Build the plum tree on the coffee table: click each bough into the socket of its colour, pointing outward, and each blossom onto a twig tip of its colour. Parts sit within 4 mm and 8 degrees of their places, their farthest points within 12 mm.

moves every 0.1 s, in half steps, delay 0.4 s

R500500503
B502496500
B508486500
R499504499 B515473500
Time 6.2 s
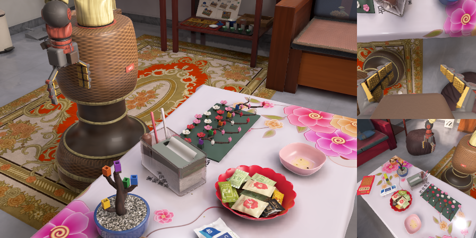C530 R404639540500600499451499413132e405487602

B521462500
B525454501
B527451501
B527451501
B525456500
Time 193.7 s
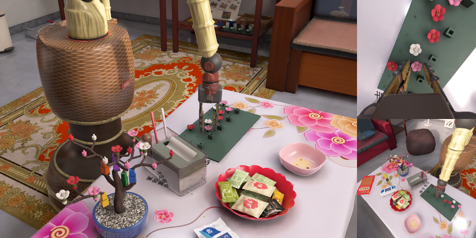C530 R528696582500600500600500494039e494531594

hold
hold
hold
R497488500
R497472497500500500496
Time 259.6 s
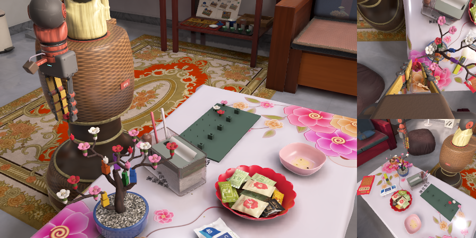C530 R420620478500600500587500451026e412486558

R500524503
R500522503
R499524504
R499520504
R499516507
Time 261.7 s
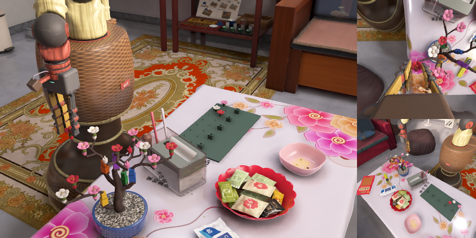C530 R420631478499600500587501451029e412491553

hold
hold
hold
R500500503
R500486503
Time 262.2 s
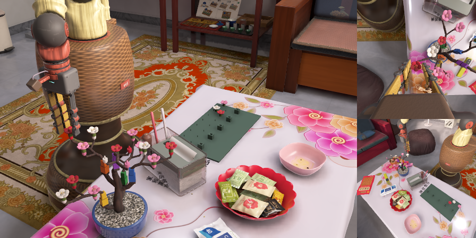C530 R420631478500600500587500451037e412491553

R500472506
R512466517499498501500
R527470532500496500500
R547482554500494500500
R563494573500492500500
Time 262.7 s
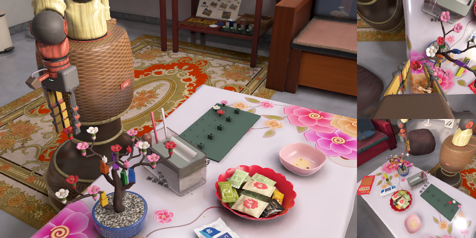C530 R420629478500600500587500451038e412491553

R572506584500490500500
R573510582500490500500
R572516584501492499500
R572520584501492499500
R572522584501492499500
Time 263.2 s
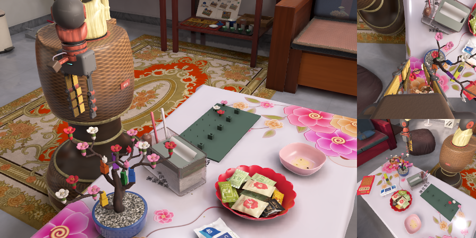C530 R431624491500600500590500456038e416484563

R572522584501492499500
R573524582501492499500
R573526582501490499500
R572528584501490499500
R572528581501492499500
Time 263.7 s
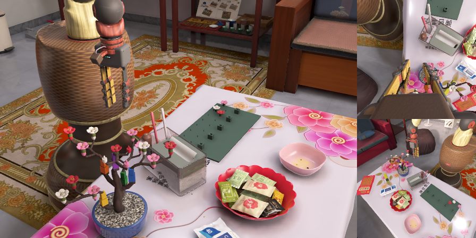C530 R452628513499600500593500463038e426480573

R572530581501492499500
R572530581501492499500
R572530581500490497500
R570532582500490497500
R569534581501492499500
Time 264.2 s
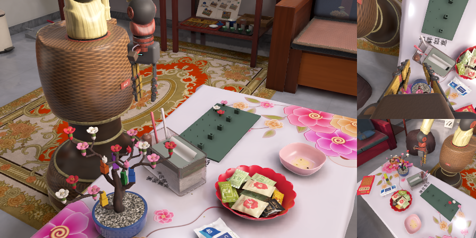C530 R472636535499600500596501471038e437481581

R570536580501492499500
R572536578503490497500
R572538578503490497500
R569538578501492499500
R569540578501492499500
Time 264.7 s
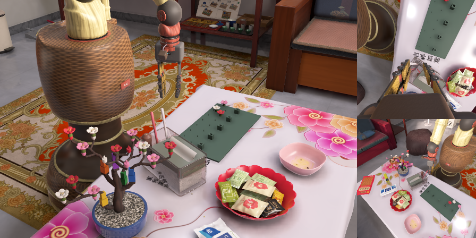C530 R491644557499600499598501480038e450485588

R570542577501490499500
R569542575501490496500
R569544575501492496500
R568546574501492499500
R566552573501492499500
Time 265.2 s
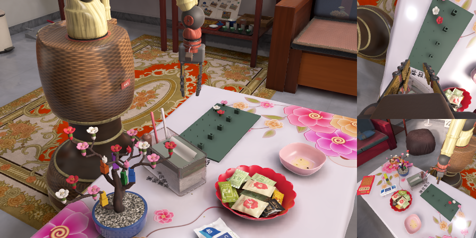C530 R511654578499600499599501488038e466492597

R567556571501490499500
R563562570503490497500
R559566566503492497500
R549574553501492499500
R537576539500492497500
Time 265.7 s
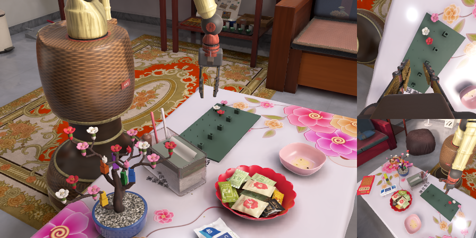C530 R530666599499600499600501496038e482504608

R520564522
R507544507503498497500
R503524500
R501510499
hold
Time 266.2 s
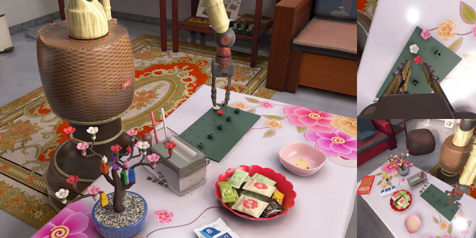C530 R543685614499600499600501504038e496522617

R497502500
hold
hold
hold
hold
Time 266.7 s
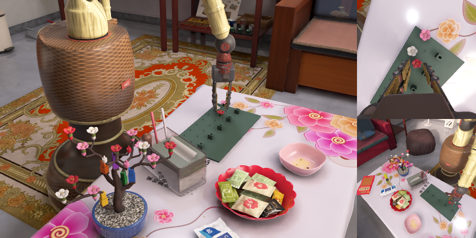C530 R544689614500600500600500505038e498528618

R499500499
R499500496
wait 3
R499508501
R500516500
R499524499
R499526499
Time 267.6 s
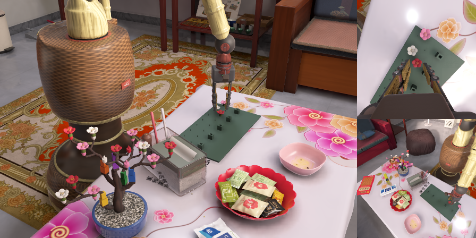C530 R544689614500600501600500505038e498528617

R497526500
R500518500
R500508500
hold
R497502500499500499485
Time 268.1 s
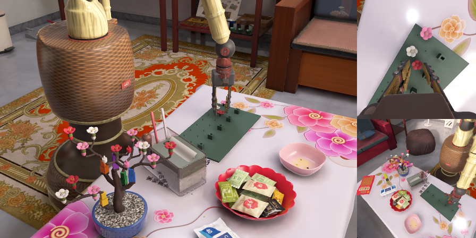C530 R544695614500600501600500505038e500532617

R497502500
R497500500500500500500
hold
hold
hold
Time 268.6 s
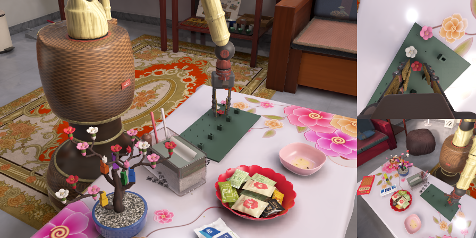C530 R544697614500600500600500505038e500534617

hold
hold
hold
hold
R499488499500500500496
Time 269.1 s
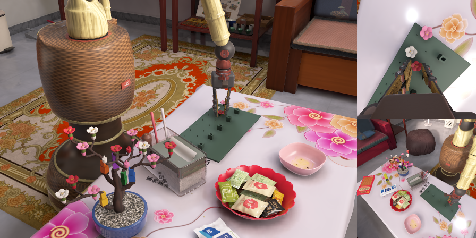C530 R544696614500600500600500505029e500534617

R497472497
R494454486
R487442470
R475438448500502500500
R466438428
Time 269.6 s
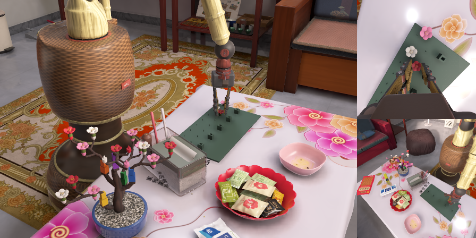C530 R544695613500600500600500505027e500533617

R462442419
R461446417500502503500
R459450416
R459450416499502501500
R458452414
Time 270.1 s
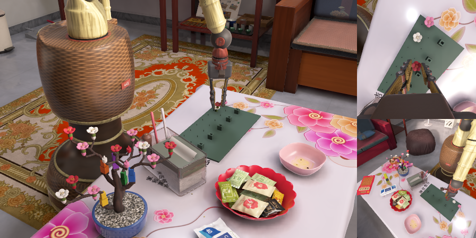C530 R538679601501600500600499504026e493519610

R459454413500502500500
R461456411
R458456411499502501500
R458456411
R459456410499502501500
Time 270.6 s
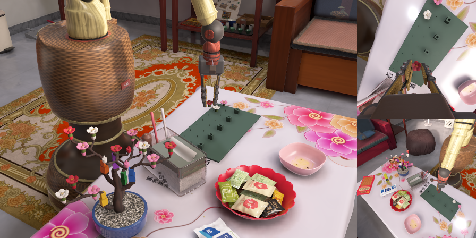C530 R527665578500600500600500502026e481506597

R459458410
R459458410
R459458410499502499500
R459460410
R458460411499502501500
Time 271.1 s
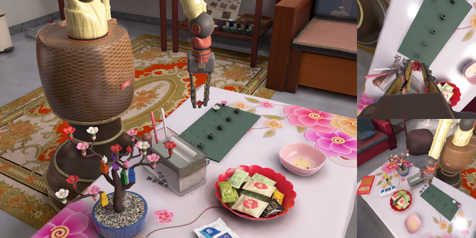C530 R515652554500600501600500501026e468498586

R459460410
R459460410499502501500
R456460410
R458460409
R458462411499502501500
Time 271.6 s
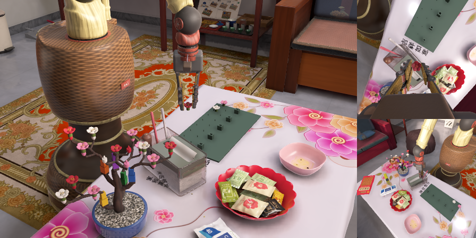C530 R504641529501600501600499499026e457493576

R461462411
R461462411
R458462411499502499500
R456464413
R458462411
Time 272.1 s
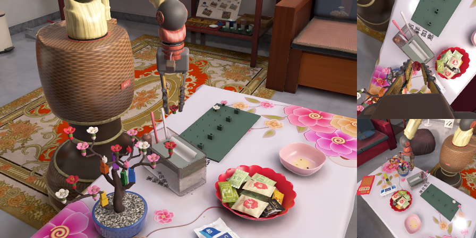C530 R492630504500600501600500497026e448491567

R458464411499502501500
R458464411
R458466411
R458466411
R458468414
